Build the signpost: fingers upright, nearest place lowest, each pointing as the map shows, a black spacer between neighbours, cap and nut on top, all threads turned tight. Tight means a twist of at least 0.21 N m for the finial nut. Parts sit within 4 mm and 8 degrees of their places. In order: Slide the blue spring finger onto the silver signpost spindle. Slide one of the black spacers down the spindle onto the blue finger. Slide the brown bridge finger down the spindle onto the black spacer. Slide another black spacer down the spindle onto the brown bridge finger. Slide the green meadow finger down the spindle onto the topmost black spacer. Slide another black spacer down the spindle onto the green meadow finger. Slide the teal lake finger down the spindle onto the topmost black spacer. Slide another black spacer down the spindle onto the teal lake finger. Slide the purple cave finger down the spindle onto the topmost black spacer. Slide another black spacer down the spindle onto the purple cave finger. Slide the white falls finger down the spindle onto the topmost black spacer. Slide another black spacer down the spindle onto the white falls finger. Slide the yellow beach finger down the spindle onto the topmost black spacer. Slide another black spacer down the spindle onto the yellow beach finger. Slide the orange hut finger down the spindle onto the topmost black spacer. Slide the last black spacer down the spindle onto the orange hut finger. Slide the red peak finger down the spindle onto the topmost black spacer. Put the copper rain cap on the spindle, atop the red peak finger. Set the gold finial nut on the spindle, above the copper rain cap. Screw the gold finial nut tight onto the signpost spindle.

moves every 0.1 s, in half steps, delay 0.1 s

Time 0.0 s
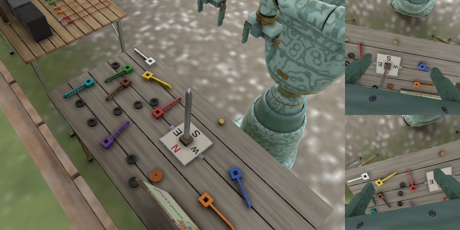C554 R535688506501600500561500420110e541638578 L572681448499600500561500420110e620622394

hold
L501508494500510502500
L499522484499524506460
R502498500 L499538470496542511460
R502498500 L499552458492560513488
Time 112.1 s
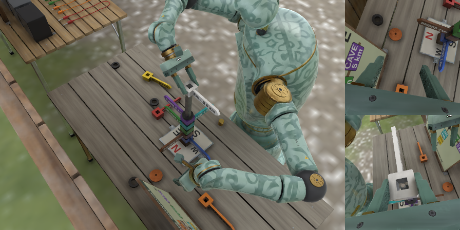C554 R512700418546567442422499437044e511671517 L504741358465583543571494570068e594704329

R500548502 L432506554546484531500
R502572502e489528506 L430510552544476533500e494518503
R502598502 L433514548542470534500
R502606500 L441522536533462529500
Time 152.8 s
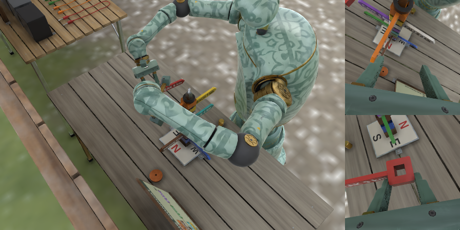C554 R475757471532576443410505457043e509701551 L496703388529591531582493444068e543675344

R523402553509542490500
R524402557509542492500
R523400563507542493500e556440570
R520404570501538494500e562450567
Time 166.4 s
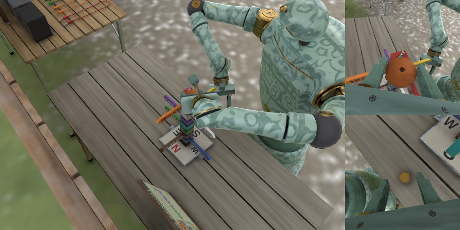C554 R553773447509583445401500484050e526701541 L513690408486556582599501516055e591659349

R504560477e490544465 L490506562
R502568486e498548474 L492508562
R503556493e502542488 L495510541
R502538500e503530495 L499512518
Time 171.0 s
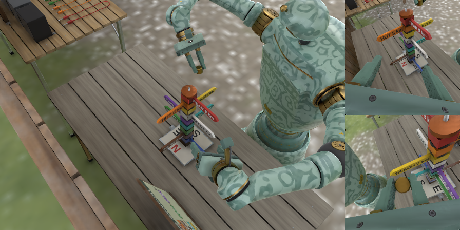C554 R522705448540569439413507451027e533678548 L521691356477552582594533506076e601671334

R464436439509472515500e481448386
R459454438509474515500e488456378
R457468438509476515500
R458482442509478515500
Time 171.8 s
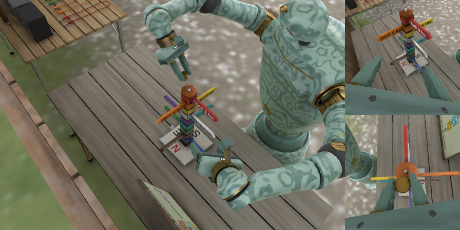C554 R507690425543582463434501425027e530663499 L521691355477553582594533506076e601672334

R496500501500500502500
R498500502
hold
hold
hold
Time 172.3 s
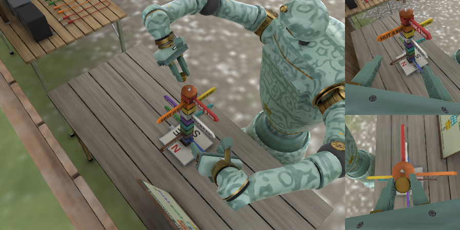C554 R506691424542583463434500425027e530663496 L521691356477553582594533506076e601672334

R518504487
R534510474
R532512474
R520514485
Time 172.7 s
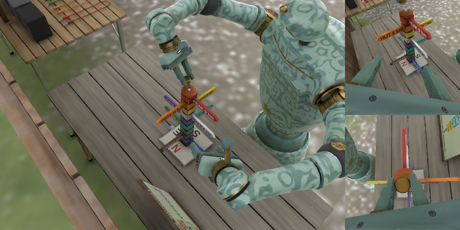C554 R510692420542583463434500425027e530663496 L521691356477552582594533505076e601672334

R509516494
R502516500
R500514502
R502512502
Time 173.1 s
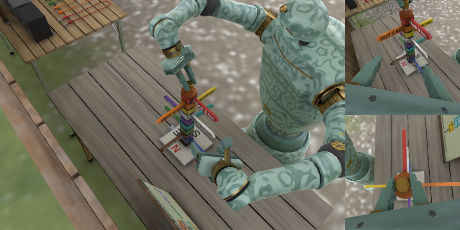C554 R512696419542583463434500425027e529665497 L521691356477553582594533505076e601672334

hold
hold
R500498502
hold
R500498502500500500511
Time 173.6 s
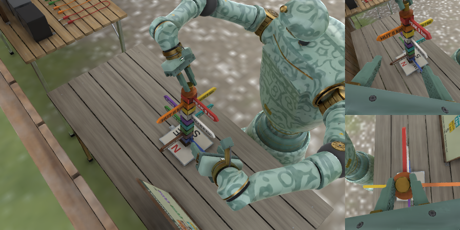C554 R512698419542583463434500425027e529666498 L521691355477552582594533506076e601672334

hold
hold
hold
R502500500502500502500
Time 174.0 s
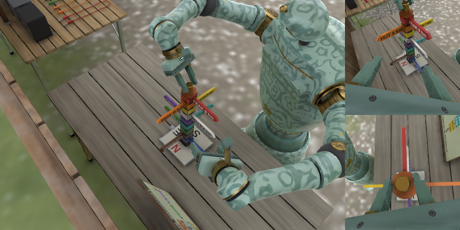C554 R512697419542583463434500425038e529666498 L521691356477553582594533505076e601672334

R500502500512500514500
R498504502525500528500
R499504504537500542500
R495504507545500551500
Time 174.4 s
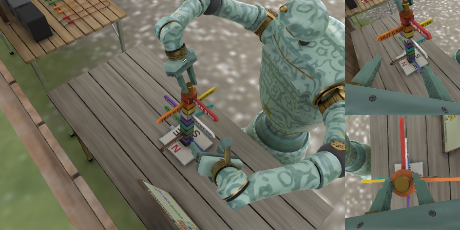C554 R511698419530592474434500425038e531662495 L521691356477553582594533505076e601672334

R495500507540500546500
R497500505528500534462
R499500504513500518500
R498500502
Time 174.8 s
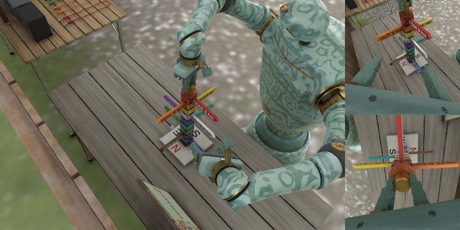C554 R510699420501600499435500424027e540653486 L521691355477552582594533505076e601672334

hold
R500500502500500500500
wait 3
R498500502500548500500
R498500502500598500500e505494493
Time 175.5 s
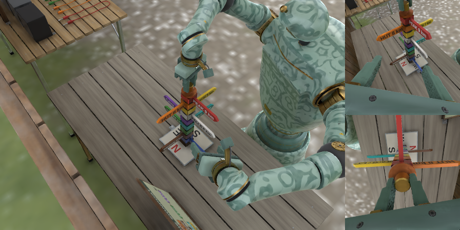C554 R510699420500600500431500427027e541653485 L521691355477552582594533506076e601672334

R498500502500616500500
R498500502500614500500
R498500502500616500500
R498500502500618500500
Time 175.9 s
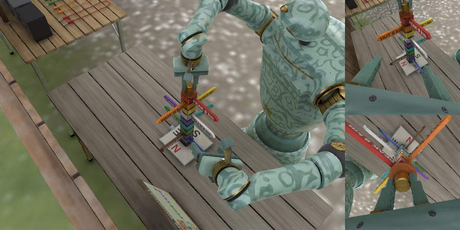C554 R510699420500600500400500504027e542652485 L521691355477552582594533506076e601672334

R498500502500618500500
R498500502500616500500
R498500502500616500500
R498500502500616500500e509492494
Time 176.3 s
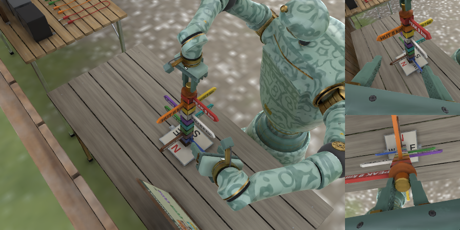C554 R510699420501600500439500580027e542651484 L521691355477552582594533506076e601672334

R498500502500616500500
R498500502500616500500
R498500502500618500500
R498500502500618500500
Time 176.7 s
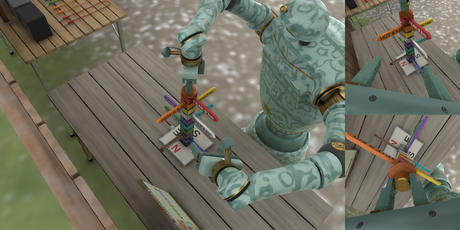C554 R510699420501600500522500598027e544650484 L521691355477552582594533505076e601672334

R498500502500616502500
R498500502500616502500e496502501
R498500502500616500500
R498500502500616500500
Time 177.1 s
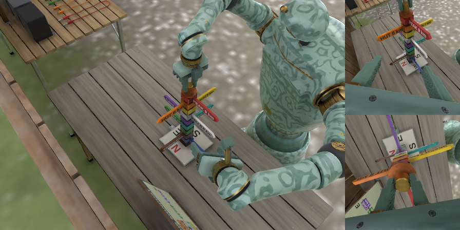C554 R510699420501600500589499546027e545649484 L521691355477552582594533506076e601672334

R498500502500616500500
R498500502500616500500e498502500
R498500502500616500500
R498500502500610500511
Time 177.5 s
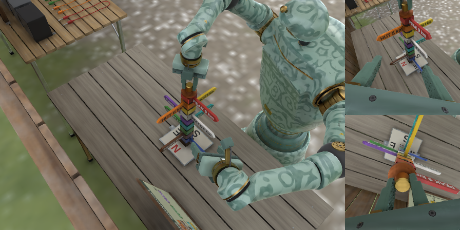C554 R510699420501600500592499461027e545649484 L521691355477552582594533506076e601672334

R498500502500570500500
hold
R504498499500504500500
hold
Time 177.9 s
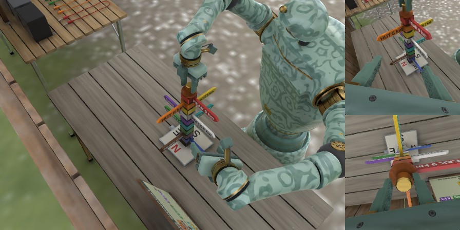C554 R510699420501600500568499427038e545649483 L521691356477553582594533505076e601672334

hold
hold
R500500500500450500500
R502498500500402500500
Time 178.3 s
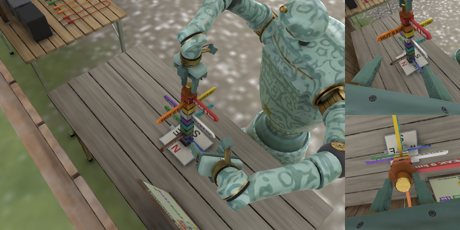C554 R510699420501600500571499430038e545649483 L521691356477553582594533505076e601672334

R502498502500386500500
R502500502500386500500
R500500502500384500500
R500498500500384500500
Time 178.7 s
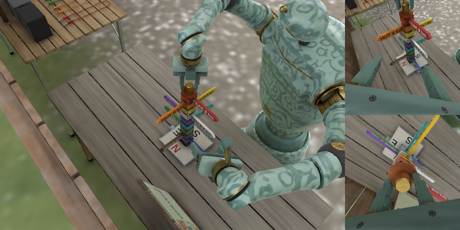C554 R510699420501600500600499508038e544650484 L521691356477553582594533505076e601672334

R502498500500386500500
R502500500500384500500
R500500502500384500500
R500498502500384500500
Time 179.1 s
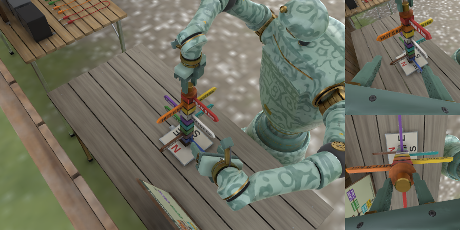C554 R510699420501600500557499582038e542651484 L521691356477553582594533505076e601672334

R502498500500386500500
R502500500500384500500
R502500502500384500500
R500500502500386500500
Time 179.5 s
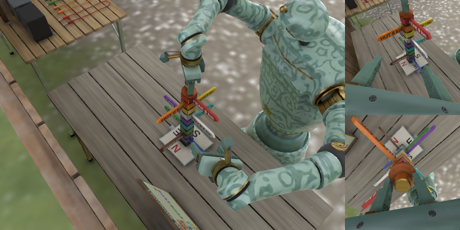C554 R510699420501600500474500597038e542652484 L521691356477552582594533506076e601672334

R500498500500384500500
R502498500500384500500
R502498502500386500500
R502498502500386500500
